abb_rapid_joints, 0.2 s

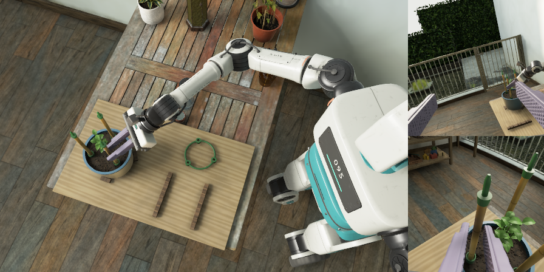R joints 61 45 -58 84 -135 48 29, 727 -269 220, 79 14 -59, 18 -98 0, 23. L joints 15 57 69 132 -62 89 1, 303 315 567, 77 -63 -10, -64 -76 -11, 128. Torso joints 378. Base. Camera 519 158 1285, -8 -36 -93, -97 24 0
T_ROB_R: MoveAbsJ [61.1,44.8,-58.2,83.6,-134.6,48.2,29.3], vmax, fine, tool0;
T_ROB_R: g_MoveTo 23.3;
T_ROB_L: MoveAbsJ [15.0,57.0,69.1,131.8,-62.1,88.9,1.2], vmax, fine, tool0;
T_ROB_L: g_MoveTo 128.0;
Set_torso [378.3];
Set_base [0.0,0.0,0.0];

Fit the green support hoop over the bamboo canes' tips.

T_ROB_R: MoveAbsJ [61.0,46.0,-57.9,85.7,-134.6,49.2,30.0], vmax, fine, tool0;
